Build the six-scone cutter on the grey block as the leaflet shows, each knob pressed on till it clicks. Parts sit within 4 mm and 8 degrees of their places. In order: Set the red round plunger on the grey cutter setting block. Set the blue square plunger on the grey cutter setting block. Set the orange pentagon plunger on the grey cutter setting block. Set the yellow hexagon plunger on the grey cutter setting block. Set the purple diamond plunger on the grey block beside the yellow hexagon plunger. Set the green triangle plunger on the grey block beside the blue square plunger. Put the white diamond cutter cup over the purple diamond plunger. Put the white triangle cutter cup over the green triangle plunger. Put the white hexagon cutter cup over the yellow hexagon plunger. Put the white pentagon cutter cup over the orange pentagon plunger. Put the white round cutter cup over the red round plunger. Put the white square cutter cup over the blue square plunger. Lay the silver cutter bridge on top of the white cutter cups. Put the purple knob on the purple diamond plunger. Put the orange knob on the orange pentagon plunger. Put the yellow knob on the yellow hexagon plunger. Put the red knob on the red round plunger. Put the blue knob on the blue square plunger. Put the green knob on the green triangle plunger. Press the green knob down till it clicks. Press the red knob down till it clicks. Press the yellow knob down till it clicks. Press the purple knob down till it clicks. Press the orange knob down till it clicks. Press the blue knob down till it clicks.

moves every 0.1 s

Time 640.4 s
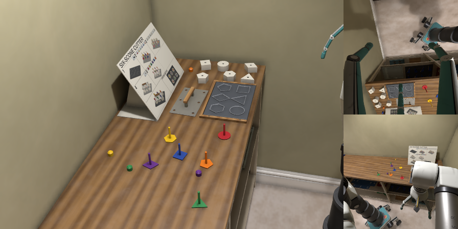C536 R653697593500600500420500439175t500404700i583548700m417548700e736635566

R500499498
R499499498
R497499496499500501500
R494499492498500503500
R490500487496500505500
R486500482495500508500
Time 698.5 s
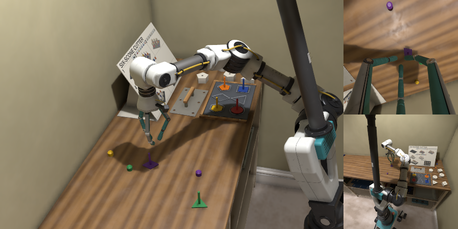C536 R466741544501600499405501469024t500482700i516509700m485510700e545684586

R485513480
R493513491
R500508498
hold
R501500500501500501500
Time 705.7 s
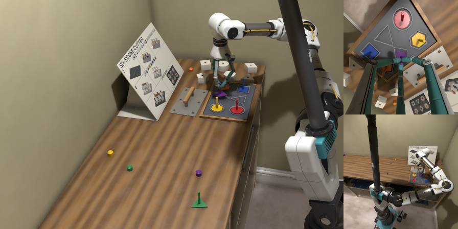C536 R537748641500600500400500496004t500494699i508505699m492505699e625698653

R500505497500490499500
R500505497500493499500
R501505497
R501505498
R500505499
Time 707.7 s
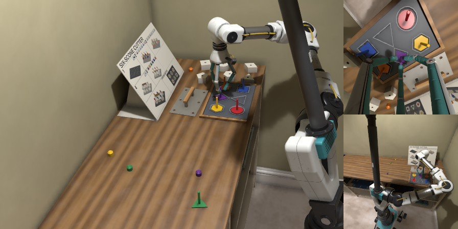C536 R537752641502600500401502486022t500483699i515509699m485509699e624700654

R500487498t500499500
R499477495
R494472481
R489474464e482482492
R484482448e475478489
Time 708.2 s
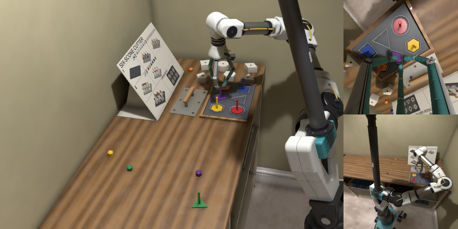C536 R534743633502600500401502486023t500482699i515509699m484509699e621695652

R482490440e473481489
R481496438e470483488
R481498437e469484487
R482498437e468484485
R483498436e467484483
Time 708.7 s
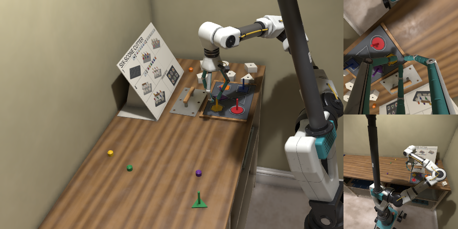C536 R526742605502600500401502486023t500482699i515509699m484509699e607686645

R483499437e468485482
R483498437500500501500e466485479
R484498436e465485476
R485498436e465486474
R485498436e465486471
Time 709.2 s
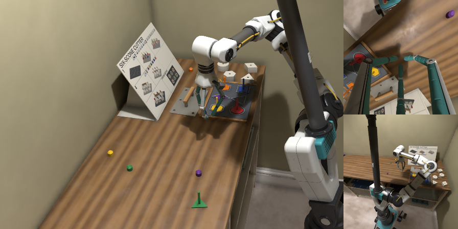C536 R518741577501600501401501486023t500482699i515509699m484509699e591677634

R486498436e465487469
R487498436e466488467
R488499436e468489465
R489499436e469490463
R489499436e470491460
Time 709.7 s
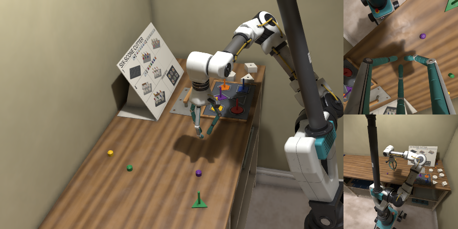C536 R512741549501600501401501486023t500482699i515509699m484509699e575670617

R491498435e472492459
R492499435e473494457
R493499435e475495455
R494498435500500501500e477496453
R495498434
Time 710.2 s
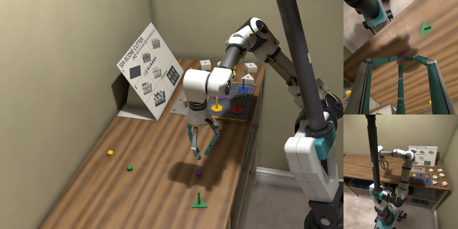C536 R509741520501600501401501486023t500482699i515509699m484509699e563666595

R495499434e473510456
R495499436e473514456
R495501439e478512455
R496504447e485508458
R498509457e489507465
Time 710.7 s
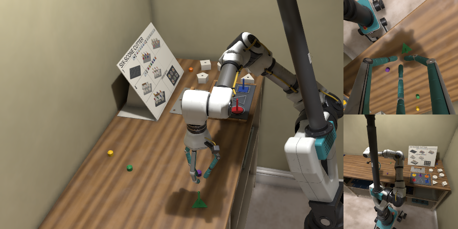C536 R507741493501600501401501486023t500482699i515509699m484509699e553670573

R498513474499500501500
R499513488
R501509497
hold
hold
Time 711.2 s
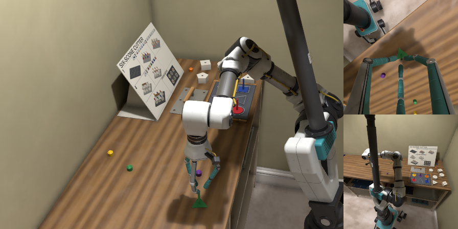C536 R506746488500600500401500486023t500482699i515509699m484509699e551672568

hold
hold
hold
R501499500
R501499501
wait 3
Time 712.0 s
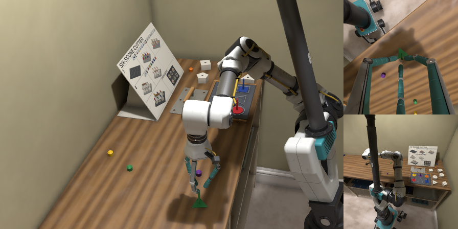C536 R506746489500600500401500486023t500482699i515509699m484509699e551672569

R499506499
R497512499
R498519499
R499521499
R501518500
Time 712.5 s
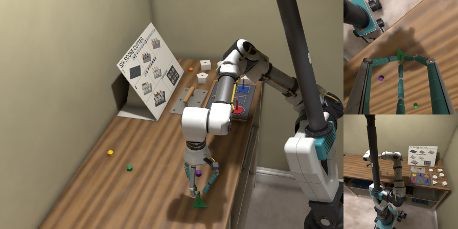C536 R505753489500600500401500486023t500482699i515509699m484509699e549674569

R501512500
R501506499
hold
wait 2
Rt500502500i498499500m502499500
Rt500504500i497498500m504498500
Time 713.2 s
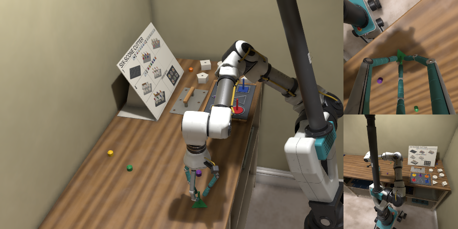C536 R505755489500600500401500486021t500483699i514509699m485509699e548675569

Ri497498500
Rt500504500i497498500m504498500
Rt500504500i497498500m504498500
Rt500504500i497498500m504497500
Rt500504500i496498500m504497500
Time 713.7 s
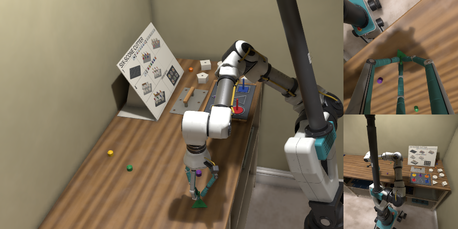C536 R505755489500600500401500486008t500490699i509505699m492505699e548675569

Rt500504500i496498500m504497500
Rt500504500i496498500m504498500
Rt500502499i496498498m504498498
R501498501t500503498i495497497m506497497e501498500
R502490504501498500500
R505482511501497500500m505497498
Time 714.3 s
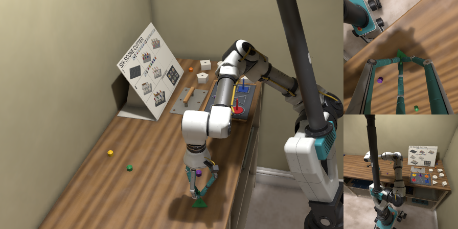C536 R505754489500600500401500486005t500491699i508505699m493504699e549674569

R511479527500493500500i496498499
R517481544500489500500e514494548
R521485557500486500500e517497559
R523487561500485500500e520500562
R523489561500484499500e521505562
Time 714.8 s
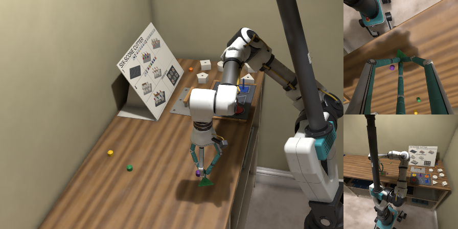C536 R512747508499600500405499469005t500491699i508505699m493504699e555672589

R523490561500484499500e522508558
R523490560501485499500e525510556
R523490560501485500500e529512556
R523489560501485500500e530514552
R522489559501485500500e533516551
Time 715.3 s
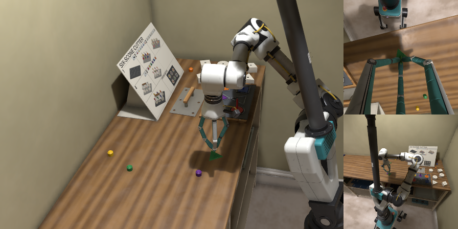C536 R522742536499600500415499447005t500491699i508505699m493504699e568675616

R522490559501485499500e534518547
R521490559501485499500e537520546
R522490559501485499500e539521543
R522489559501485499500e540521539
R523490559501485499500e542522536
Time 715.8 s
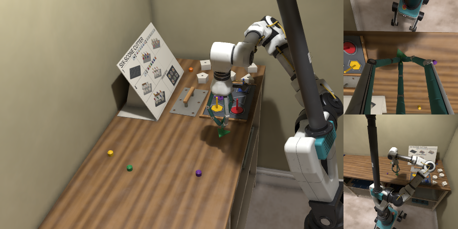C536 R532738564500600500430499429005t500491699i508505699m493504699e585684636

R522490559501485499500
R522490559501485500500e546519528
R522489559501485500500e551511522
R523489559501485500500e555506517
R522489559501485500500e552510515
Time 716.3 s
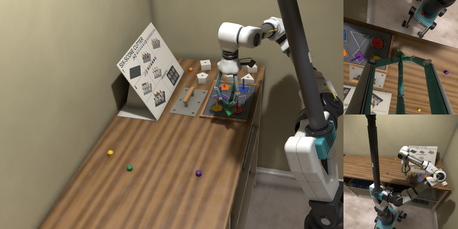C536 R542734592499600500448499414005t500491699i508505699m493504699e608690648

R522491560501485499500e549511512
R522492560501485499500e546513510
R522495559501484500500e541519510
R522501558501484500500e539522509
R520513556501485500500t500502500i495497498m505498498e538525508
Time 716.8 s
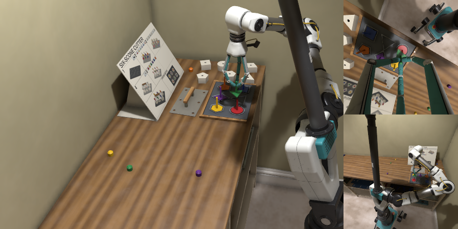C536 R552732619500600499471499404005t500491699i508505699m493504699e628697653

R519522549501486500500e535525506
R514530535501489500500
R508533521501492500500
R503529509
R502520502
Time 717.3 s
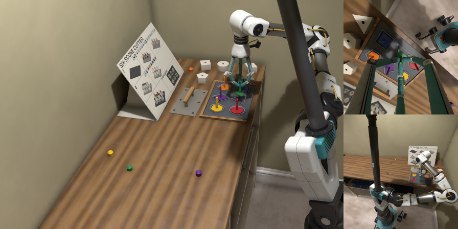C536 R557745635500600499486499401005t500491699i508504699m493504699e639707655

R501510499
R500503498501500500500
R500500498
hold
hold
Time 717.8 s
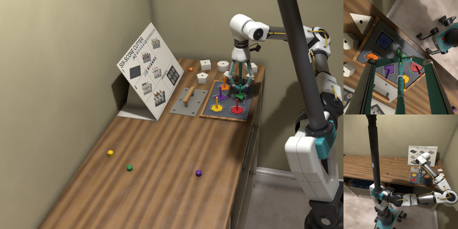C536 R557748635500600501486501401005t500491699i508504699m493504699e640708655

hold
hold
R500498498
R499498497
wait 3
Rt500504498i496497498m504497498
hold
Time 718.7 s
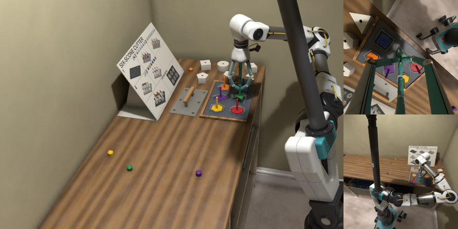C536 R557748635500600501486501401005t500491699i508504699m493504699e640708655

R501500498500499500500
R502502497502498499500
R502504497502497498500
R502506497
R501506498501498499500
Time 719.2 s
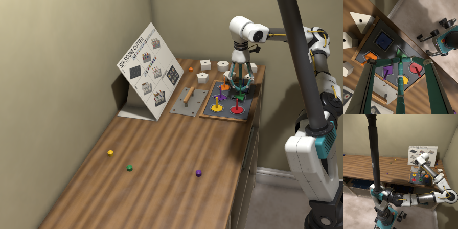C536 R558749634502600502489502401005t500491699i508504699m493503699e639708655

R501506498501499500500
R500505498
R500505498
hold
hold
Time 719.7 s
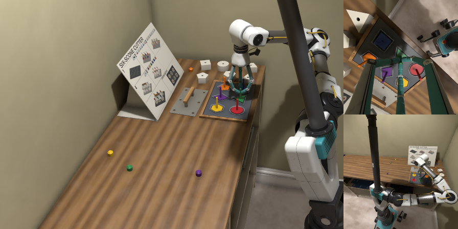C536 R558752634502600503490503401005t500491699i508504699m493503699e640709656

hold
Rt500502500i497498499m503498499
Rt500501500i499499500m501499500
Rt500499500i501500500m499500500
Ri501501500m499501500
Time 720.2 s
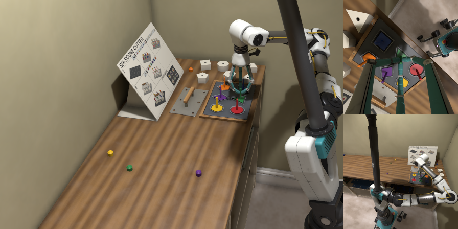C536 R558752634502600503490503401007t500490699i509505699m492504700e640710656

Rt500498500i502501500m498501500
Rt500498500i502501500m498501500
Rt500494500i505503500m494504500
Rt500489500i510506500m490507500
Rt500484500i514508500m486509500
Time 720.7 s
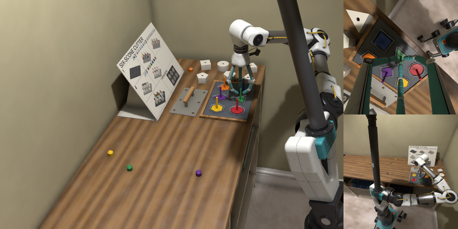C536 R558752634502600503490503401026t500480699i517509699m484509700e640710656

Rt500482500i515509500m485509500
Rt500483500i514509500m485509500
Rt500490500
hold
Rm498501500
R501497499
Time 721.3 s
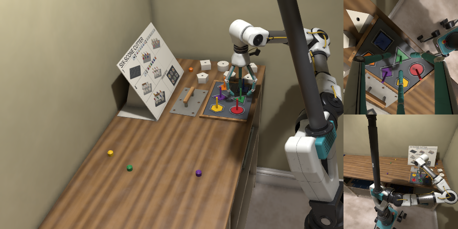C536 R558752634502600503490503401065t500461699i533520699m466520700e640709656

R500488498
R501478501500501500500
R505473515500504500500e505495498
R511476532500508501500e513500498
R516485547500512501500e518508499
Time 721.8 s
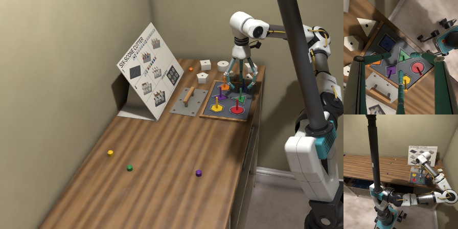C536 R559744639501600503486503401065t500461699i533520699m466520700e641707655

R519495555500515501500e521512499
R520501558500515500500e521511498
R521502559500515500500e520508497
R520502558500515501500e516505497
R519502559500515501500e512505498
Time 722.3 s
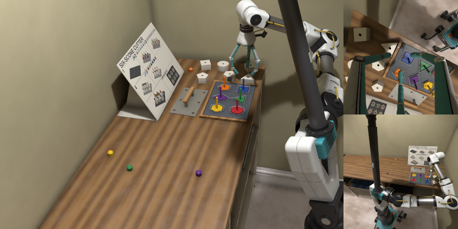C536 R568744666501600501463501407065t500461699i533520699m466520700e650711654

R520502558500516501500e507503499
R520502558501515500500e502502500
R520503557501515500500
R518504555501514500500
R516507546501511500500
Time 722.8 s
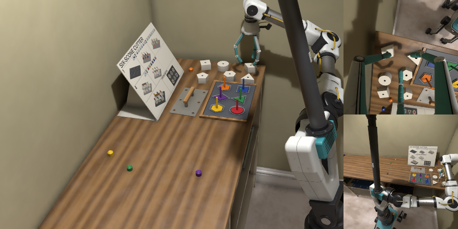C536 R576746693500600499442500418065t500461699i533520699m466520700e651712654

R513511536501507500500
R508513521
R504512508
R501508500
hold
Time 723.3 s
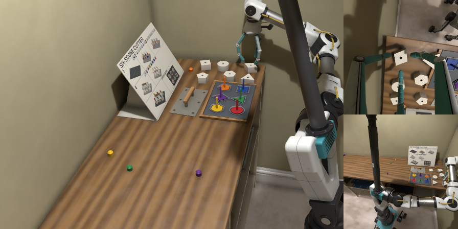C536 R580752703500600500437500422065t500461699i533520699m466520700e651714654

hold
hold
R500505498
R500512498
R500518499
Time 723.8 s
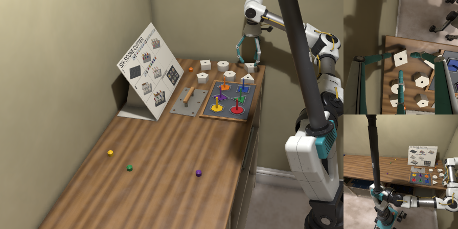C536 R580755703500600500437500422065t500461699i533520699m466520700e651715654

R500520499
R500517499
R500512498
R500506498
R500501498
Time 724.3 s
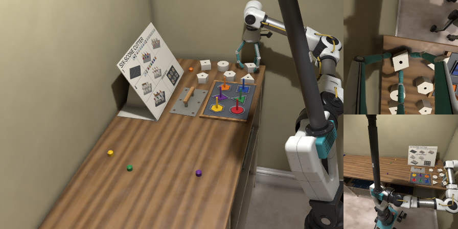C536 R580762703500600500437500422065t500461699i533520699m466520700e653718654

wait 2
Rt500505500i496497500m505497500
Rt500511500i491494500m510494500
Rt500506500i495497500m505497500
Rt500504500i494497499m506496499
Rt500508498i489494497m510494497
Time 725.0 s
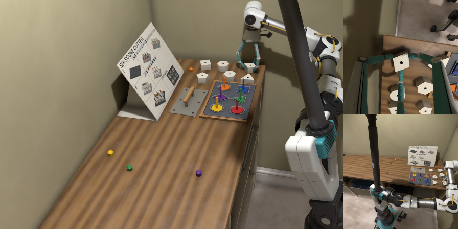C536 R580762703500600500437500422050t500469699i527516699m473516700e653718654

hold
R500492497t500509498i490494498m510495498
R498482495i491493498m510494498e494491500
R491472486500497500500
R481467471500494500500m509494498
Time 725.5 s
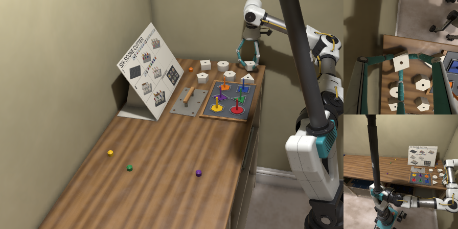C536 R578757701500600500438500421047t500470699i526515699m475515699e652716654

R472470458500492500500
R466474450500491500500e483486501
R465478447500490500500e481483501
R464480447500490500500
R464481447499490500500
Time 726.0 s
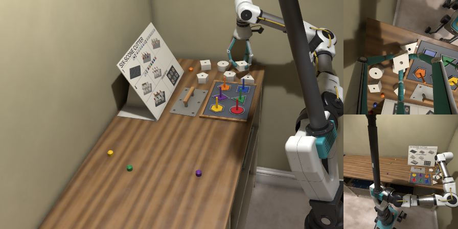C536 R564746681500600501450501413047t500470699i526515699m475515699e645709654

R464481446499491500500
R464482446499491500500e473480498
R463482446500490500500
R464483447500490501500
R464484447499491501500i491492498m508494498
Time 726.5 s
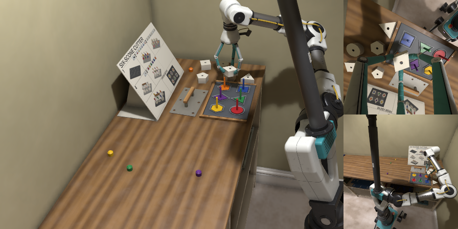C536 R547738657500600501463501407047t500470699i526515699m475515699e632699653

R468492452499492501500e470486496
R473502460499494500500e477489496
R482510472e486498499
R491514485e494503501
R497512494e501508503
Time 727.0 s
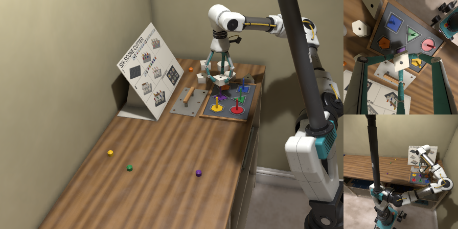C536 R536740641501600500471500404047t500470699i526515699m475515699e623695652

hold
hold
hold
R501508499
R501517499501499501500
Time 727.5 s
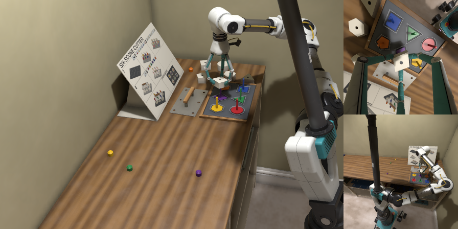C536 R536742641500600500471500404047t500470699i526515699m475515699e623696652

R501522499
R501519499
R500514499
R501512499
R501514499
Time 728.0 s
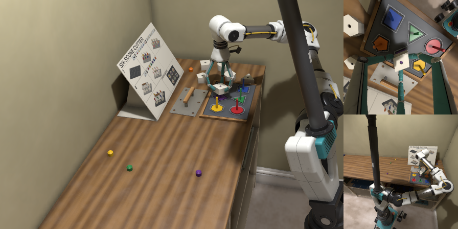C536 R536751641499600501472500404047t500470699i526515699m475515699e625700654

R501517498t500508499m507493498
R501517498
R500515499e501506502
R500510499e502503501
R500506499
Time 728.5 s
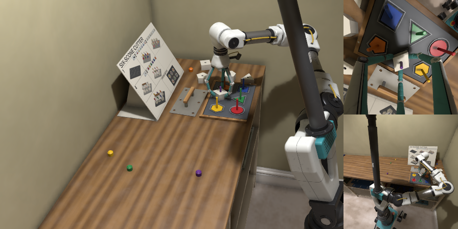C536 R536758641499600500472500404047t500470699i526515699m474514699e626703655

hold
R500502499
hold
Ri492492497m507494498
hold
R500499499
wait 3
Rt500507498i493493498m506495498
Rt500503499i497497499m502498499
Rt500499500i501500500m499500500
Ri501500500m499500500
Rt500498500i501501500m498501500
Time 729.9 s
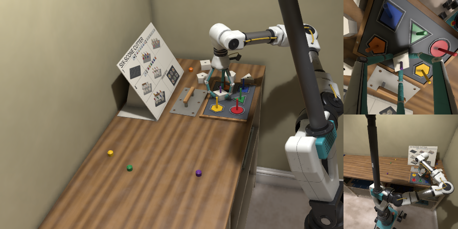C536 R536759641499600500472500404051t500468699i528516699m473515699e626703655

Rt500498500i502501500m498501500
R501499498t500496500i504502500m496502500
R501499498t500495500i505503500m495503500
hold
Rm497502500
R500498499i501501501
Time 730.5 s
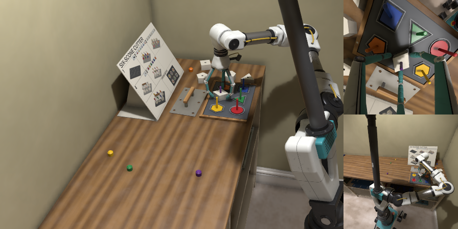C536 R537759641499600501472500404063t500462699i533519699m468518699e627703655

R500489499
R501477499501501500500
R505468502501507500500t500499500
R511467507500514500500
R517471514500520500500
